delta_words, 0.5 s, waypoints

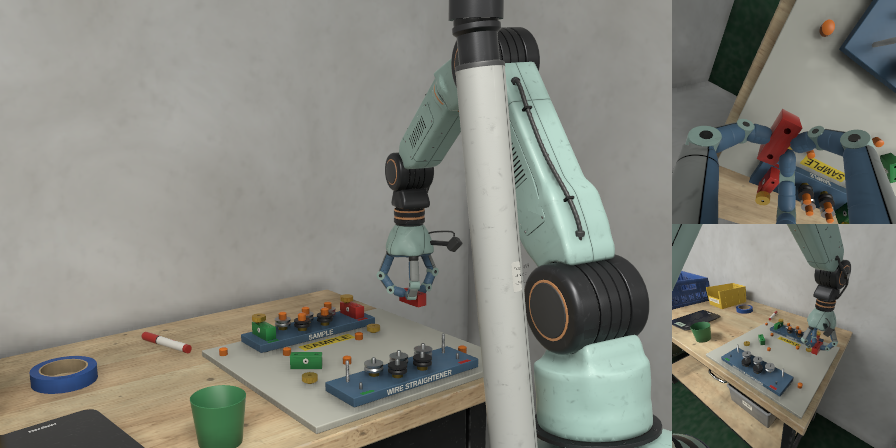R 136 419 1390, 0 100 0, -81 0 -58, 19, tips 0 -23 133, 10 10 129, -11 10 129. Base. Camera 509, 0 19 98, 100 2 0

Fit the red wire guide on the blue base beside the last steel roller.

R right 37 up 4 near 118 tipaway 0 close 15t500516489i502487497m497488498 B500500500
